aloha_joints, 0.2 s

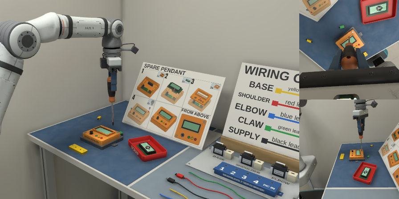R joints 3 23 71 0 85 -146, 625 -31 224, 0 0 -100, -61 -80 0, 32. Torso joints 370. Camera -247 -787 566, 79 52 -32, 56 -83 2
[0.055, 0.410, 1.247, 0.000, 1.489, -2.545, 0.29, 0.370]

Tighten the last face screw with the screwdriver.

[0.065, 0.421, 1.237, -0.001, 1.480, -2.852, 0.20, 0.370]
